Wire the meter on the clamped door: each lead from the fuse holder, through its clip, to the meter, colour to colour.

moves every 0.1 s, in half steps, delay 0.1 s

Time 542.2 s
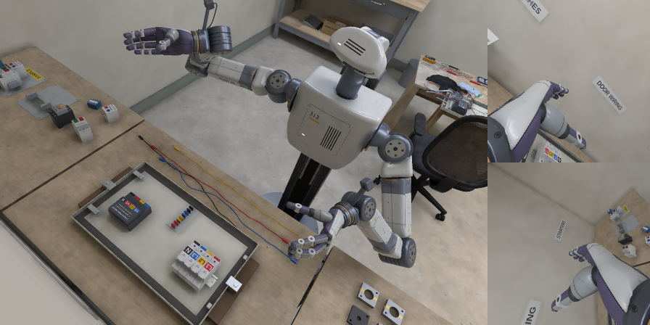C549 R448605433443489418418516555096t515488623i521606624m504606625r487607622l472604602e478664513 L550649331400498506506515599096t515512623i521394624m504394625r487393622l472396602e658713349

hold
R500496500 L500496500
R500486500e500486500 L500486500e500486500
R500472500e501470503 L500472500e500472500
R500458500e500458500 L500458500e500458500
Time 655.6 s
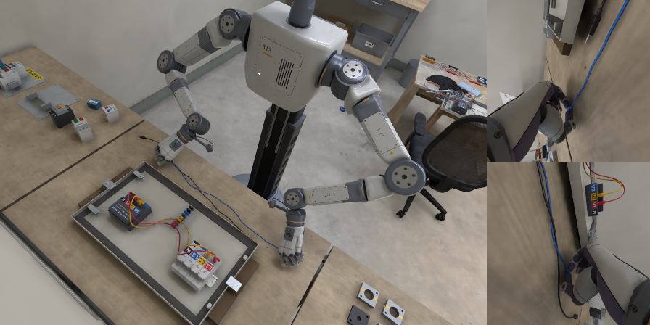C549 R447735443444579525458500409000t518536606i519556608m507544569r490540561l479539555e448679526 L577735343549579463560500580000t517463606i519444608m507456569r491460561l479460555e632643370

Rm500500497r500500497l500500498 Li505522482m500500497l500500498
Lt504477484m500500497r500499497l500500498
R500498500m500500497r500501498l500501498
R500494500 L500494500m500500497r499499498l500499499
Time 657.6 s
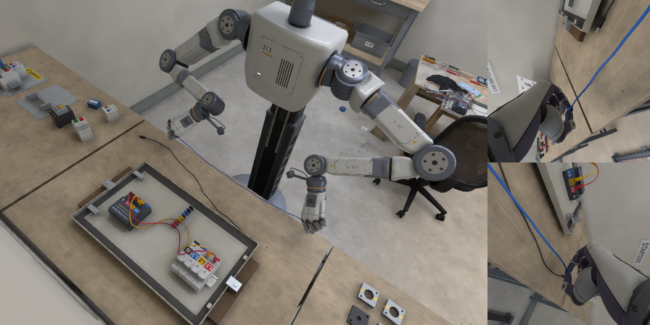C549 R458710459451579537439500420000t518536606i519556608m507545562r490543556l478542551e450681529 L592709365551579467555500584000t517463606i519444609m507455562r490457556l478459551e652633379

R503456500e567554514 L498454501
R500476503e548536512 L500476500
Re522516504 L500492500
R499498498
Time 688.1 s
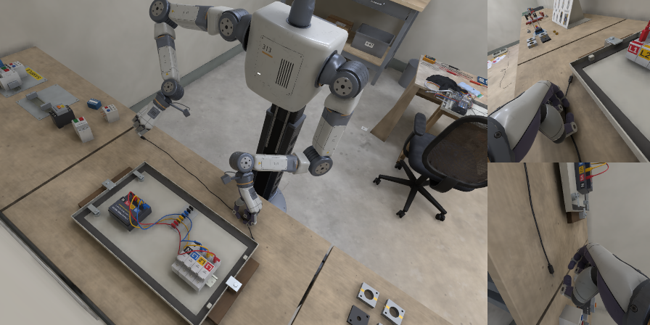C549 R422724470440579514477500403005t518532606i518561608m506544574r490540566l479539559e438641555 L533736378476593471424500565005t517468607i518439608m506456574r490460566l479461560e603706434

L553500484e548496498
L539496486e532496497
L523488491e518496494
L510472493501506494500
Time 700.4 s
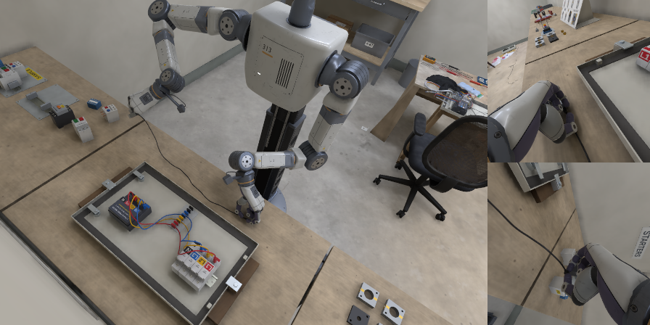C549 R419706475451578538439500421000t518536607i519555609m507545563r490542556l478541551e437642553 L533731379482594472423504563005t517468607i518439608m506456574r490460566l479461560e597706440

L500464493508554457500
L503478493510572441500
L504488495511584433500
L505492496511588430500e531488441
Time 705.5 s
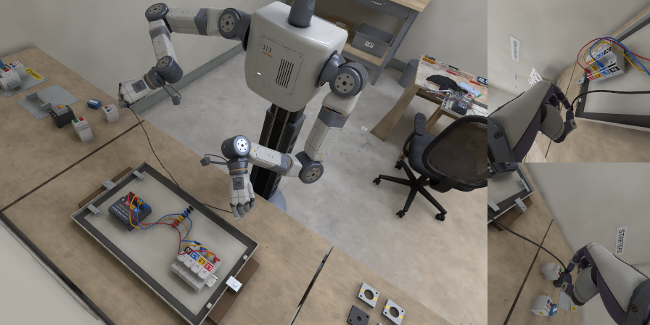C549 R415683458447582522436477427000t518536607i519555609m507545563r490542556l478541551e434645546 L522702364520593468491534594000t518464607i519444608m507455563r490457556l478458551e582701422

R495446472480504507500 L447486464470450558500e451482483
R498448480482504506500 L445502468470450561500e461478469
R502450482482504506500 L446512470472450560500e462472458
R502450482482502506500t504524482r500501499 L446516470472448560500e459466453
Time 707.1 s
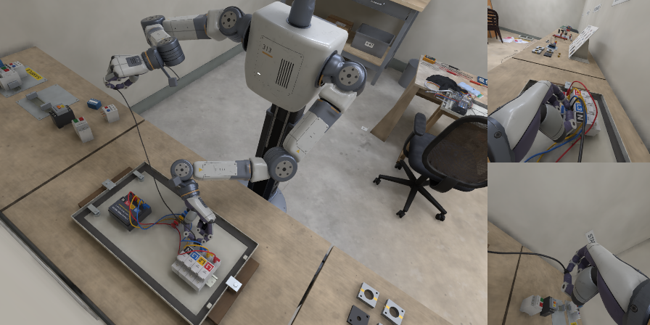C549 R414654446440580500435451442000t518536607i519555609m507545563r490543556l478541551e432649536 L492711344482562424404504526000t518464607i519444608m507455563r490457556l478458551e555681405

hold
hold
hold
hold
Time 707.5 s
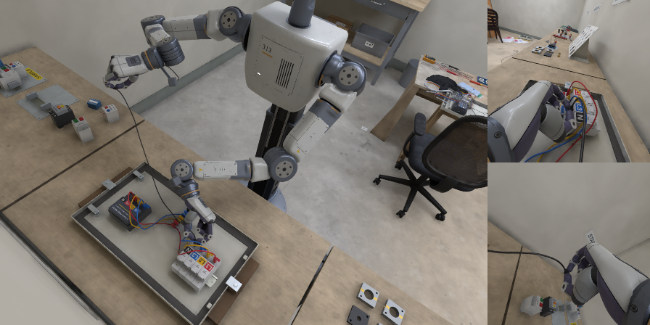C549 R414654446440580500435451442000t518536607i519555609m507545563r490543556l478541551e432649536 L492710344482562424404504526000t518464607i519444608m507455563r490457556l478458551e555682405

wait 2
L498508501
L500514503e498496497
L500518503e498494494
L500514500e499494491
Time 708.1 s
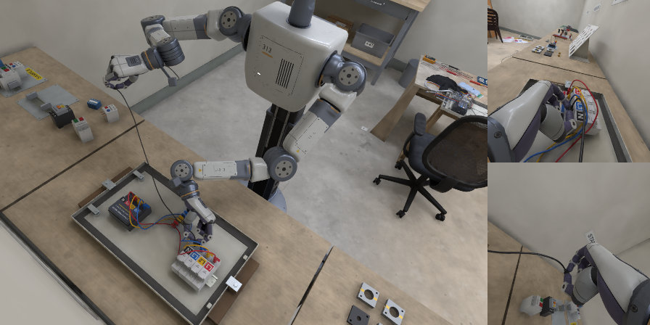C549 R414654446440580500435451442000t518536607i519555609m507545563r490543556l478541551e432649536 L492712344482562424404504526000t518464607i519444608m507455563r490457556l478458551e555681404

L500514500e498496494
L500512500e498496494
L500512500
hold
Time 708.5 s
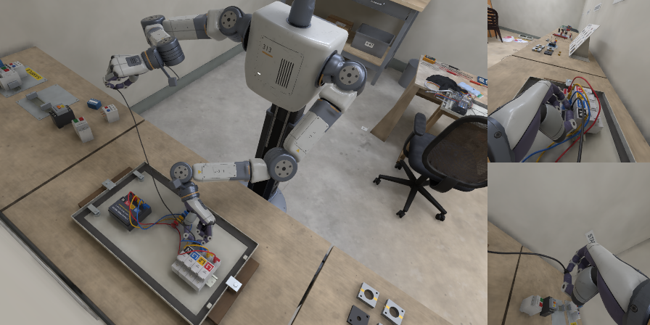C549 R415654446440580500435451442000t518536607i519555609m507545563r490543556l478541551e432649536 L492714344482562424404504526000t519464606i519444608m507455563r490457556l478458551e555680403

hold
hold
hold
L500510500
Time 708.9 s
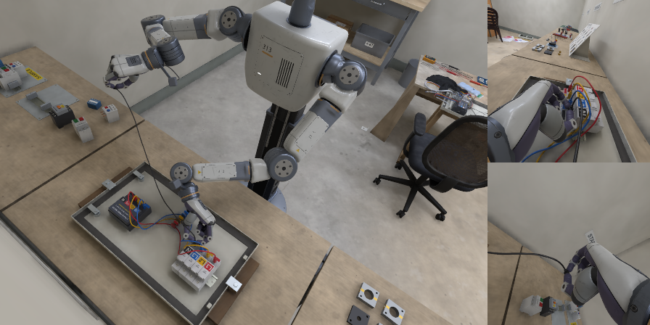C549 R415654446440580500435451442000t518536607i519555609m507545563r490543556l478541551e432649536 L492715344482562424404504526000t520463606i519444608m507455563r490457556l478458551e555680403

L502516499e499498496
L502520499e500496493
L500518497e499494491
L500520497e498496497
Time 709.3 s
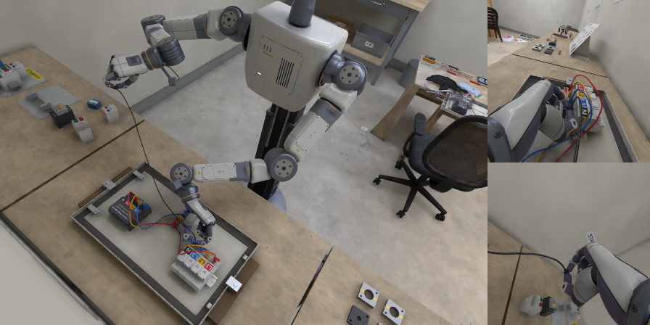C549 R415654446440580500435451442000t518536607i519555609m507545563r490543556l478541551e432649536 L492716345482562423404504526000t521463606i519444608m507455563r490457556l478458551e555679402

L500524497t499478484i505522482e498496497
L499528496e496496498
L499532496t501477484i505522483e496498498
hold
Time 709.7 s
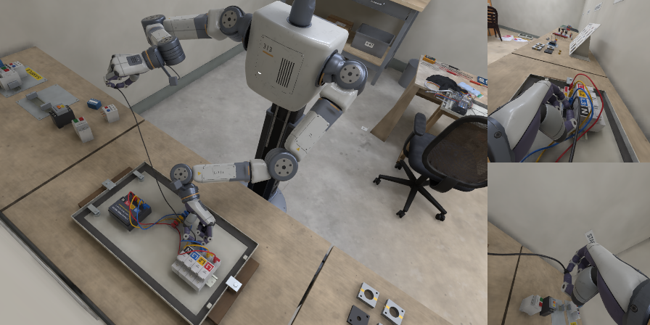C549 R415654446439580500435451442000t518536607i519555609m507545563r490543556l478541551e432649536 L492718345482562423404504526000t521464606i519444608m507455563r490457556l478458551e555678401

hold
hold
hold
hold
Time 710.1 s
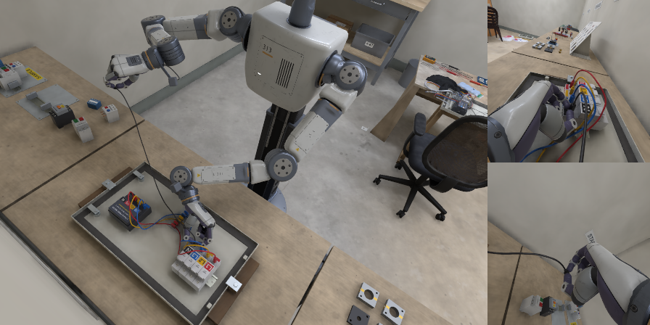C549 R415654446439580500435451442000t518536607i519555609m507545563r490543556l478541551e432649536 L492719345482562424404504526000t520463606i519445607m507455563r490457556l478458551e554678401

L499508498t500487492i502512493
L500504500t501500500i500501500e501496494
L500502500t500502500i499498500e501494492
L499496498t500504501i499496500e500492490
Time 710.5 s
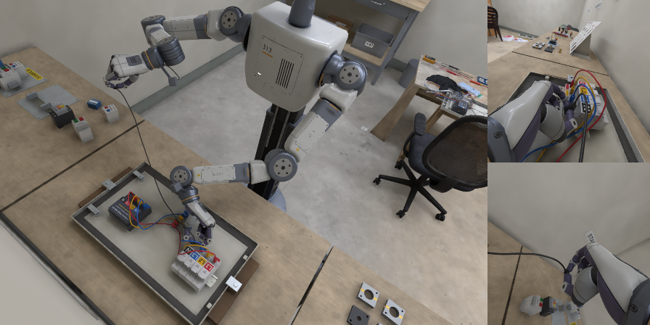C549 R415654446440580500435451442000t518536607i519555609m507545563r490543556l478541551e432649536 L492719345482562424404504526000t520464606i520445608m507455563r490457556l478458551e555678400

L500480493t499504500i499497500e503488483
L499462488t498498500i500501500m500501511r500502510l501503509e504480475
L499460488t498493497i500506498m500501510r500502508l501502507
L500468493t498496500i500504500m500501509r500501508l500502507
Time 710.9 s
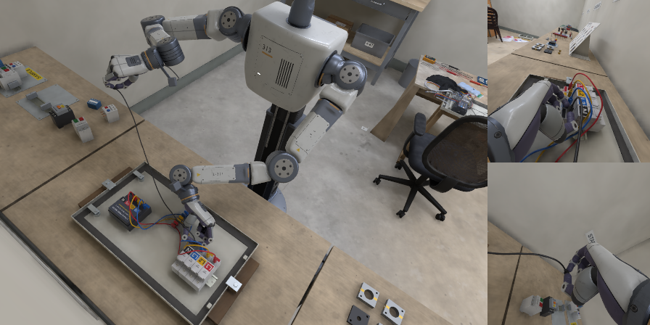C549 R414654446440580500435451442000t518536607i519555609m507545563r490543556l478541551e432649536 L492713343482562424404504526000t518464606i519444607m507457571r490460563l479461557e555675396

Lt500501500i500500501
L500494497t501497498i501503498m499500500r499500500l501500500
L500510500t501493496i501506496m500500497r500500497l501500497
L500518500t501491496i502508496
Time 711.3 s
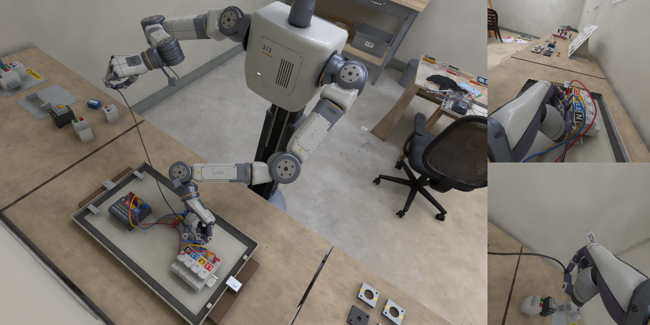C549 R414654446440580500435451442000t518536607i519555609m507545563r490543556l478541551e432649536 L492712342482562424404504526000t518462604i519446606m506457573r490460564l479461558e556674396

L498524501t499498502i500502502m500500502r500500502l500500501
L500528500t499501501i499500501m500500502r500500502
L502534499t499497499i500504499m500499499r500500499l500499500
L502538499t499493497i501507497m500500497r500500497l501500497
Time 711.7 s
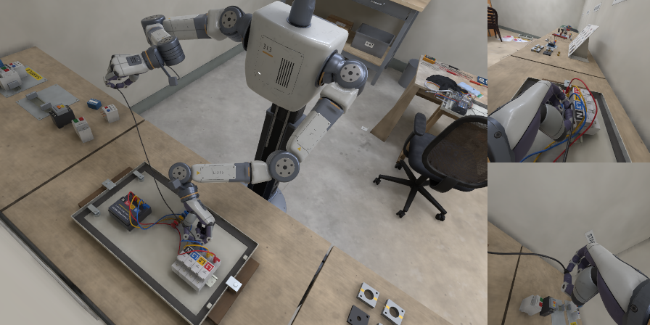C549 R415654446439580500435451442000t518536607i519555609m507545563r490543556l478541551e432649536 L492713343482561423404504526000t520461604i519447606m507457573r490460565l479461559e555675397

Lm500500497r500500497l501500497
L502528499m500500497r500500497l501500498
Lm500500497r500500497l500500498
Lm500500497l500500498
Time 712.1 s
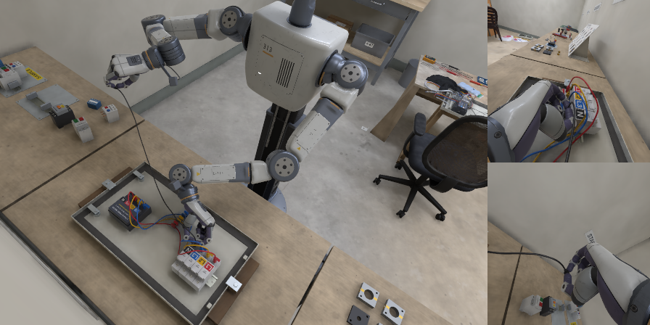C549 R415654446439580500435451442000t518536607i519555609m507545563r490543556l478541551e432649536 L492714343482561423404504526000t520460603i520447605m507456569r490460561l479461555e554675397

Lm500500497r500499497l500500498
L502522499m500500497l500499498
L500508500m500500497r500499498
L500500500t498495499i500505499m500500499e503494490
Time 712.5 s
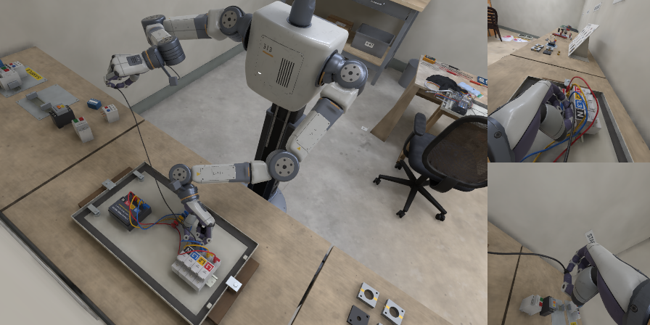C549 R415654446439580500435451442000t518536607i519555609m507545563r490543556l478541551e432649536 L492714343482562423404504526000t520460603i520448605m507456565r490459558l479460553e555675397

L500500500t498500500i500499500m500500503r500500502l500500502
Lt498505502i499493502m500500506r500501506l500501503
L503502500t498508502i499491502l500501507
Lt498508502i498491502m500500502
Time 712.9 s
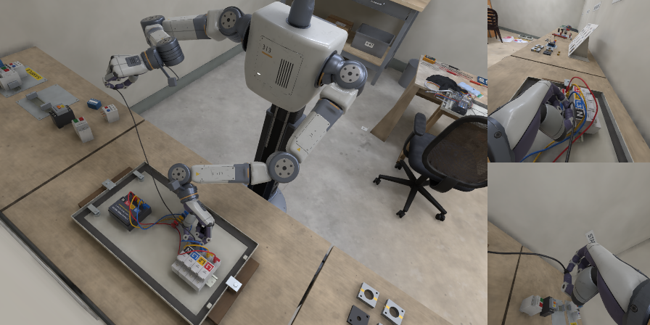C549 R414654446440580500435451442000t518536607i519555609m507545563r490543556l478541551e432649536 L492714343482562424404504526000t519463605i519442607m507457569r491460563l479461556e555674396

Lt498507502i499496501m500500502r500500502
Lm500500504r500500502
Lt500500501m500500502
R500498500 L501500504t500498500m500500502r500500502
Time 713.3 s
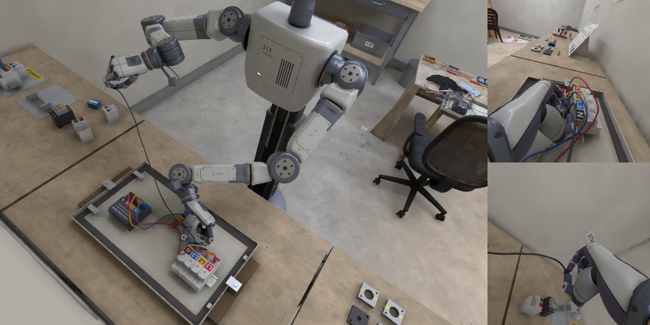C549 R414654446440580500435451442000t518536607i519555609m507545563r490543556l478541551e432649536 L492714343482562424404504526007t517470607i518438608m507457573r491460565l478461560e555674396

R498496501 L503498515i500501499m500500502
R495490504 L507494530502504499500e517522510
R492482506 L511488546503510498500e532538517
R490476507 L513476559507524493500e551552520
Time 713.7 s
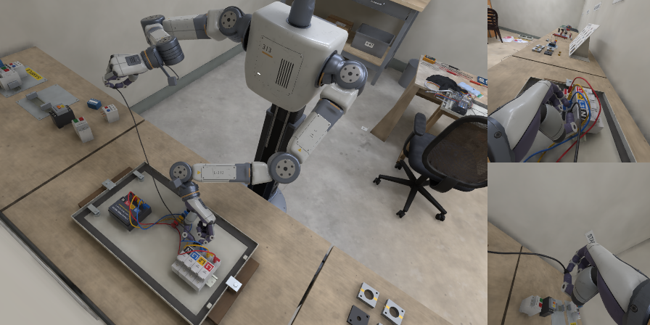C549 R414653446440580500435451442000t518536607i519555609m507545563r490543556l478541551e431648537 L493713347481563425404504528005t517468607i518438608m507457574r491460566l478461560e558678397

R490474507 L517458562511546487500e575554508
R489474505 L518442563516564484500e593538485
R489472505 L519432560519576482500e594512459
R489472505 L516432560519580479500e585488446
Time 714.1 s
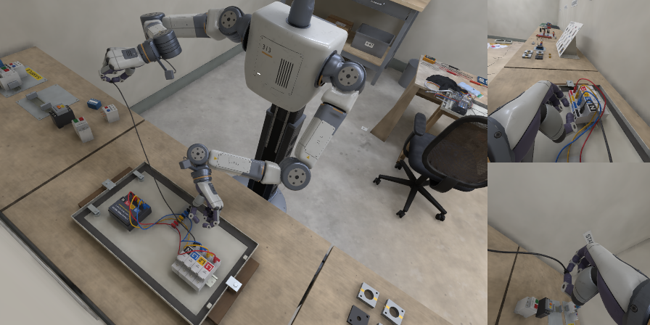C549 R411647447440580500435451442000t518536607i519555609m507545563r490543556l478541551e431645537 L496703361461573444423508563005t517468607i518438608m507457574r491460566l478461560e574685395

R489474505 L510434559521582478500e573476445
R487474507 L497440551521582478500e556466447
R487476507 L475454538521584478500e537462451
R489480505 L447472519521582478500e514458455
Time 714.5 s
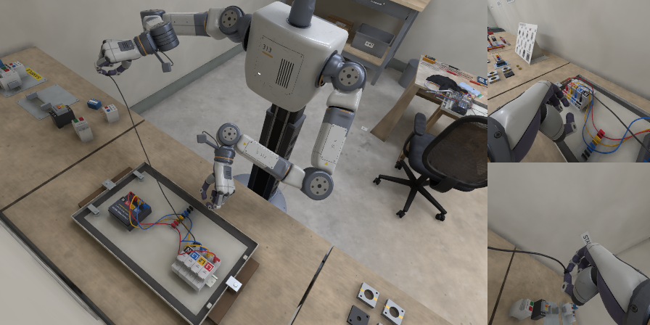C549 R409643448440580500435451442000t518536607i519555609m507545563r490543556l478541551e430642538 L496692372452584475463506593005t517468607i518438608m507457574r491460566l478461560e586680385

R492484503 L421490503521582478500e492454461
R494490502 L407500491522580479500e471450467
L402506487520578480500e456450473
L411504490518568484500e449454480
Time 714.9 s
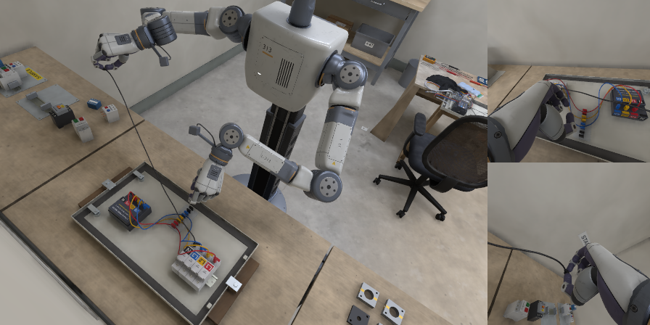C549 R408640449440580500435451442000t518536607i519555609m507545563r490543556l478541551e430641539 L479691374465592516524492597005t517468607i518438607m507457574r491460566l478461560e581670378

L433502492515552489500
L459500495510532493500
L480500497
hold
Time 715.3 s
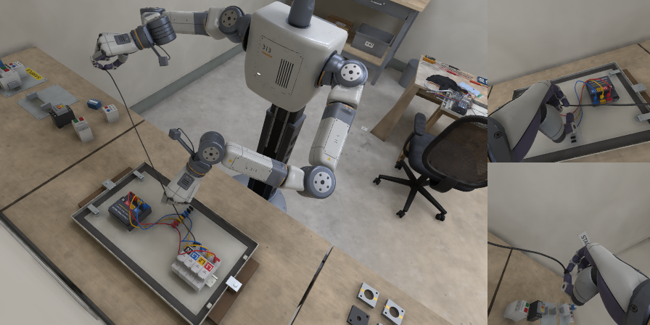C549 R408640449440580500435451442000t518536607i519555609m507545563r490543556l478541551e430641539 L470691374477592531548483586005t517468607i518438607m507457574r491460566l478461560e574665377

hold
hold
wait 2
L502502499
L502504499
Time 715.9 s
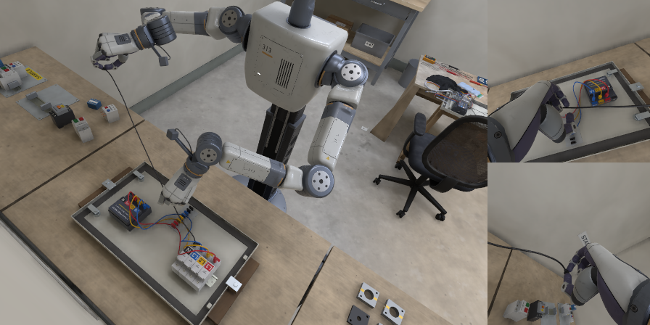C549 R408640449440580500435451442000t518536607i519555609m507545563r490543556l478541551e430641539 L470691373476592531547483587005t517468607i518438607m507457574r491460566l478461560e574665377

hold
hold
hold
L492496503497510502500
L487492507492522503500
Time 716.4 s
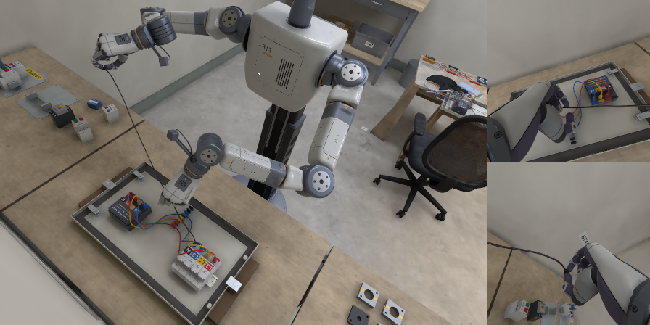C549 R408640449440580500435451442000t518536607i519555609m507545563r490543556l478541551e430641539 L469691374476592530551485585005t517468607i518438607m507457574r491460566l478461560e574665377

L486488508491528504500
L487490507491528504500
L486490505489528505500
L486492508491526504500
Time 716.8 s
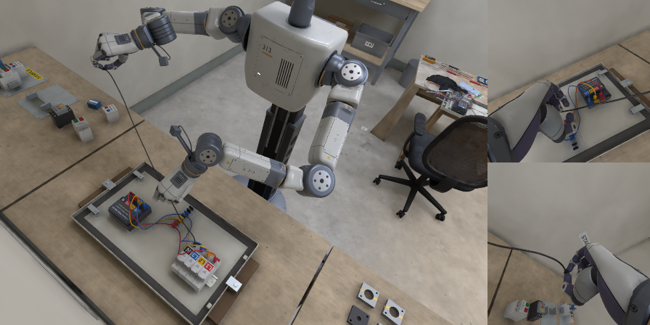C549 R408640449440580500435451442000t518536607i519555609m507545563r490543556l478541551e430641539 L466689375480594528567492574005t517468607i518438607m507457574r491460566l478461560e574663376

L487506509494518505500
L491522511t500496499i500505500
L496526508
L498514504i500505500
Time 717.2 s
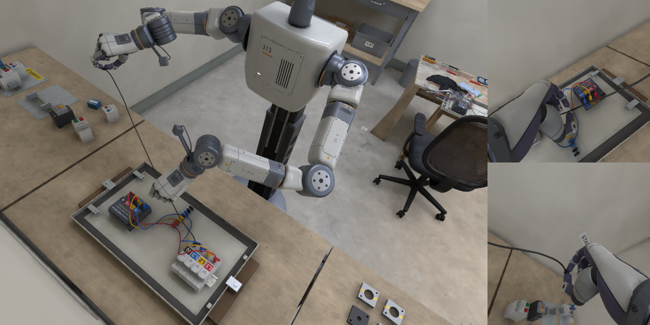C549 R408640449440580500435451442000t518536607i519555609m507545563r490543556l478541551e430641539 L465692377480594528571494570001t517465606i518442608m507457574r491460566l478461560e574665377

Lt500498500i500505500
L500502500i500505500
Lt500498500i500505500
Lt500497500i500505499
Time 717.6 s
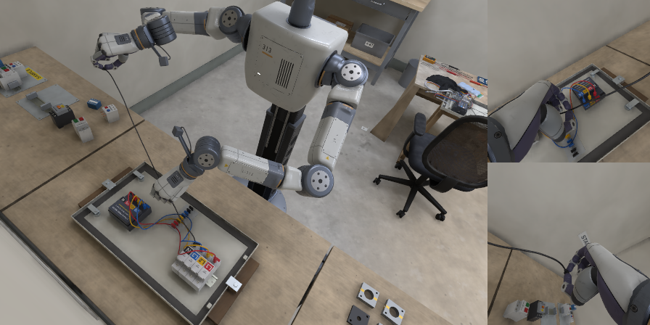C549 R408640449440580500435451442000t518536607i519555609m507545563r490543556l478541551e430641539 L465693377480594528571495571000t517463607i519448608m507457574r491460566l478461560e574665377

Lt500496500i501505499
Lt500495500i501505498
Lt500495499
Lt500498498i500503497
Lt500495497i501506496m500500498r500500498l500500498
Lt501493496i502508495m500500497r500500497l501500497
Li502508495m500500497
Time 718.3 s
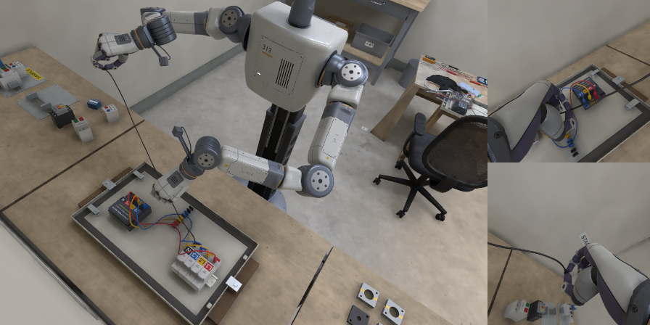C549 R408640449440580500435451442000t518536607i519555609m507545563r490543556l478541551e430641539 L465693377480594528571495571000t518461607i519449609m507457573r491460565l479461558e574665377

Lt501493496m500500497r500500497l501499497
Lm500500497r500500497
Lm500500497l500500498
Lm500500497r499500497l500500498
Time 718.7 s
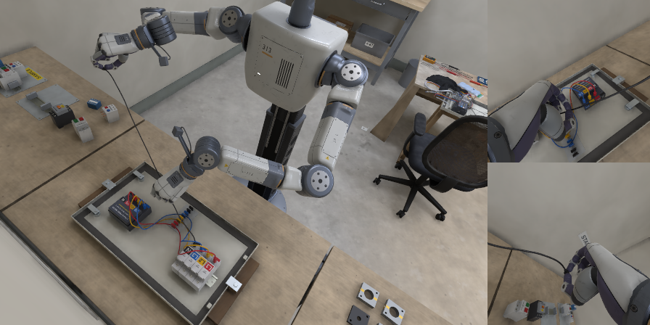C549 R408640449440580500435451442000t518536607i519555609m507545563r490543556l478541551e430641539 L465693377480594528571495571000t518461607i519449608m507457569r491460561l479460555e574665377

Lm500500497l500500498
Lm500500497r500499497l500499498
Lm500500497l500499498
Lm500500497r500499498
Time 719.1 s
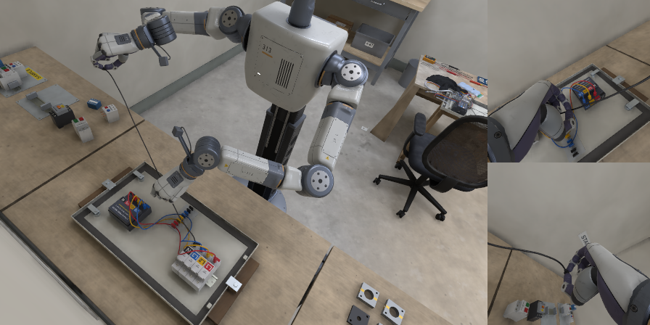C549 R408640449440580500435451442000t518536607i519555609m507545563r490543556l478541551e430641539 L465693377480594528571495571000t518461607i519449608m507456565r490459558l479459552e574665377

R499510498 L506504501498500497500m500499498l500499499
R498528494 L514510502494498492500r499499499l500499499
R497558485 L527522503488494487500
R494590475 L542534504478492479500r500499499
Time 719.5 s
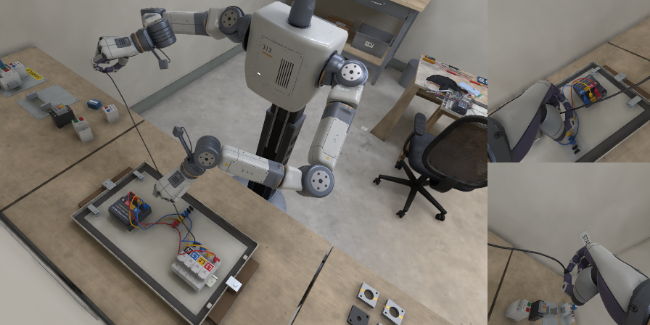C549 R408647447440580500435451442000t518536607i519555609m507545563r490543556l478541551e431643539 L469696377485596522568494573000t518461607i519449608m507456563r490458557l478458551e574665377

R494620467 L555548505471490474500r500498499
R493632466 L562552504469490471500e508500497
R495636466 L565556505469488468500
R494634467e520556483 L562552504469488468500
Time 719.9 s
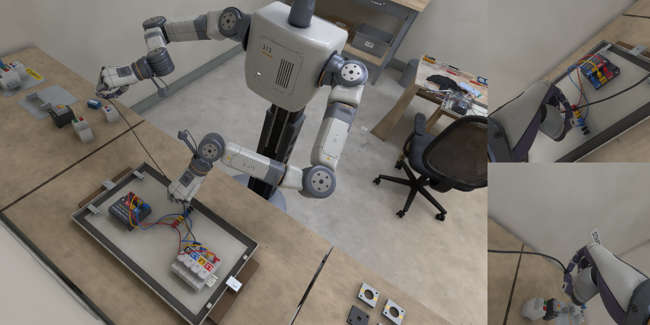C549 R406674441440580500435451442000t518536607i519555609m507545563r490543556l478541551e434654537 L482706377504600500562497579000t518461607i519449608m507456563r490457556l478458551e576666377

R493630473e521552485 L553552506473490473500
R489624481e523546491 L540548504480492480500
R488616494497500500500e523540498 L526546501488496487500
R485610503e520530503 L513542501
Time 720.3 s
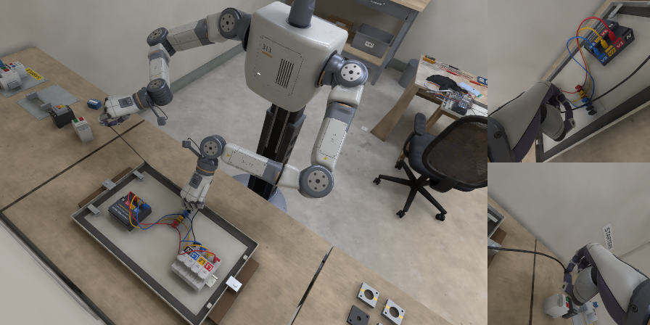C549 R404698438440580500435451442000t518536607i519555609m507545563r490543556l478541551e439664535 L490716377517598488558500582000t518461607i519449608m507456563r490457556l478458551e576668378

R484600509 L504540502
R485592511 L500536500
R489578508500500500500 L500534500
R492558506 L500532500
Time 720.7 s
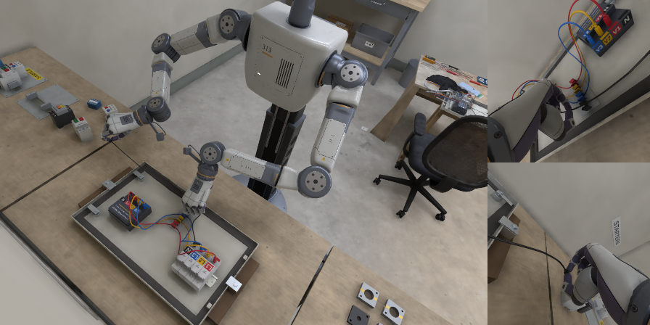C549 R402714439440580499435450442000t518536607i519555609m507545563r490543556l478541551e442669536 L490722377517598488558500582000t518461607i519449608m507456563r490457556l478458551e577671380

R495540504 L500530500
R495530504 L500526500
R497522502 L500520500
R498514501 L500516500
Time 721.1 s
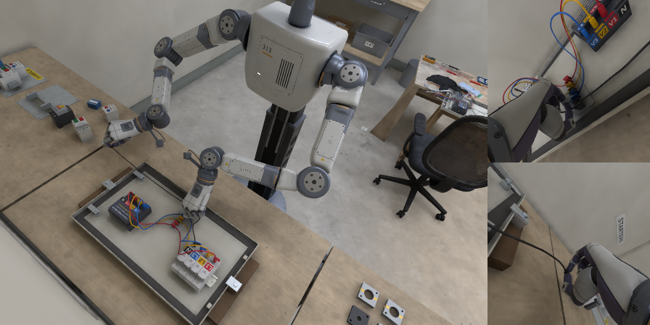C549 R401721440440580500435450442000t518536607i519555609m507545563r490543556l478541551e444671535 L490727377517598488558500582000t518461607i519449608m507456563r490457556l478458551e577673382

R500508500 L500510500
hold
hold
L500500500
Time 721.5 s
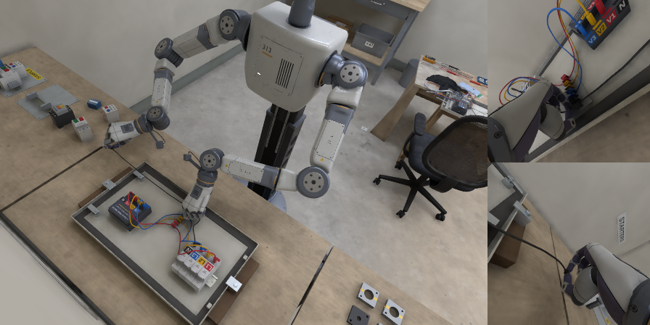C549 R401722440440580500435451442000t518536607i519555609m507545563r490543556l478541551e444672535 L490729377517598488558500582000t518461607i519449608m507456563r490457556l478458551e577673382

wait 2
R503500498
R510500493
R511500492 Lt500495497i501505496m499500501r500501501l500500501
Lt500500498i500498498m499500502r500501502
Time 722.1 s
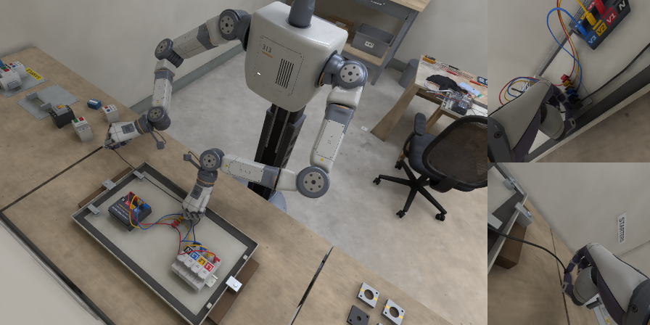C549 R402722439440580500435451442000t518536607i519555609m507545563r490543556l478541551e445673534 L490729377517598488558500582000t518461607i519449608m507456563r490457556l478458551e577673382

Lt500505499i499491499m500500506r500503506l501503505
Lt500507500i499490500m500501509r500502506l501502505
Lt500507501i499491501l500501503
Lt500503501i500496500m500500505r500500502l500500502
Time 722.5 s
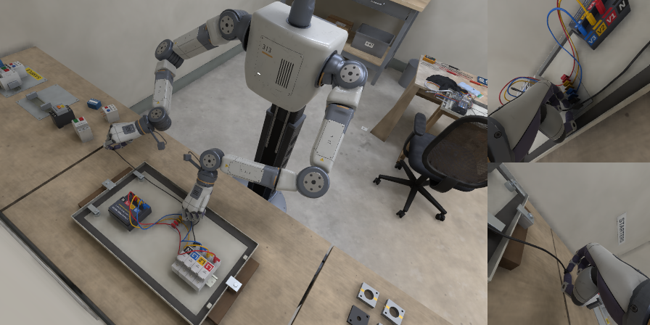C549 R402722439440580500435451442000t518536607i519555609m507545563r490543556l478541551e445673534 L490729377517598488558500582005t518467606i518438608m506457573r490460563l478460556e577673382

Li500499500r500500502l500500502
Li500501500r500500502
R502498499 L501492502r500500502l500500502
R505496496 L500482500r500500502
R511492492 L500462500l501500501e496482488
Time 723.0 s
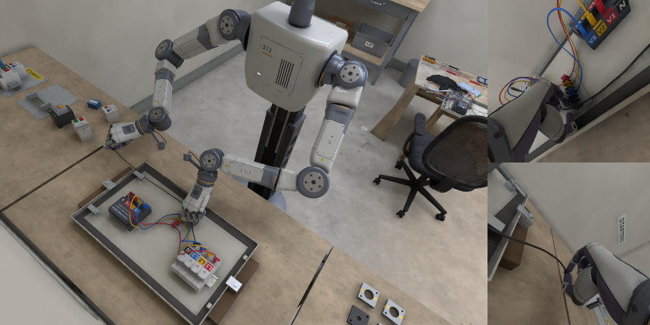C549 R402721439440580500435451442000t518536607i519555609m507545563r490543556l478541551e445673534 L490728377517598488558500582005t518468606i518438608m507456574r490460565l478460559e577673382

R516488488 L500444500
R524480478494502495500 L514430499500502503500
R530472466485506489500e502512479 L536428499497508507500
R541460448466514477500e507522468 L572432497495516514500
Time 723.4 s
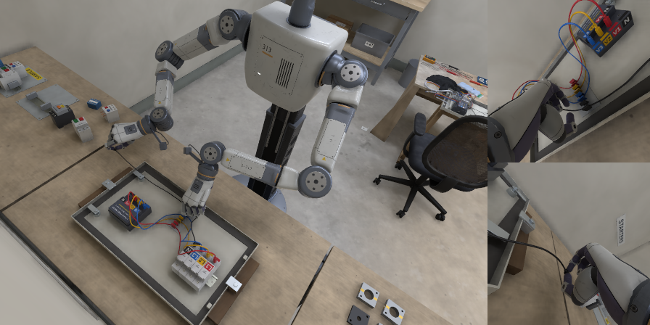C549 R406719435441581498434450444000t518536607i519555609m507545563r490543556l478541551e445674532 L491717377516598488559501581006t518468606i518438608m507456574r490460566l479460559e580669378

R553448427449520467500e517534456 L603434495494522522500
R561442417438522461500e529544445 L623440490493526525500
R563438410432524458500e538550436 L629442481493526525500
R559450411434526456500e547554432 L625448472495526524500
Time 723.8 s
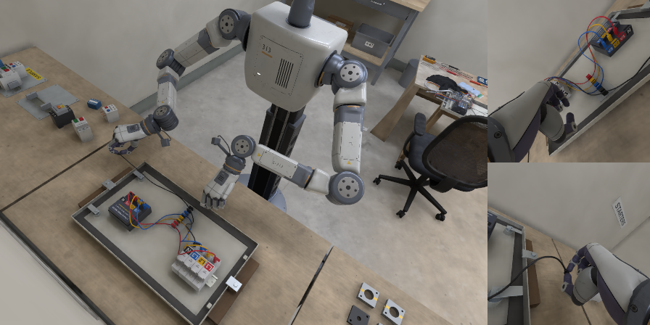C549 R419707418461587470415454476000t518536607i519555609m507545563r490543556l478541551e450682522 L514702375497598481570516569006t518468606i518438608m507456574r490460566l479460559e611662372

R552466408434524456500e555554426 L616450463495526524500
R543490410436524460500e561550431 L614452457495526524500
R538508413440522462500e566546435 L613454455493524525500
R533522419447520467500e564538442 L612454454493524525500
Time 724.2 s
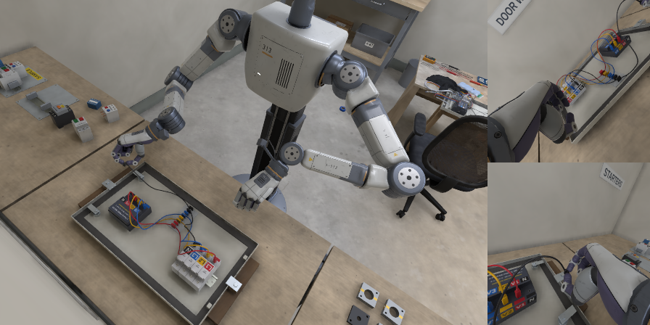C549 R427703401476578442404474504000t518536607i519555609m507545563r490543556l478541551e462692508 L533694368480596479577528557006t518468606i518438608m507456574r490460566l479460559e648643379

R527528431456516473500 L606456456494524522500
R516534447469512481500 L587462464496520518500
R505538466485506489500 L561474476497514512500
R499538481495502496500 L532486487499508508500
